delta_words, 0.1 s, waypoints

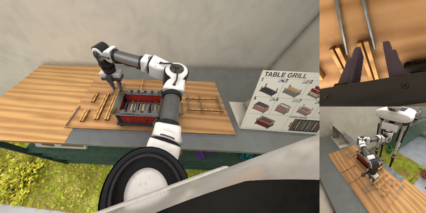R -266 461 497, 0 100 0, 100 0 -5, 34. Base. Head -16 53. Camera 536, 0 80 61, 100 0 0

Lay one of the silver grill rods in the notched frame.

R left 1 down 49 away 18 tipaway 0 close 10 B500500500 E505497
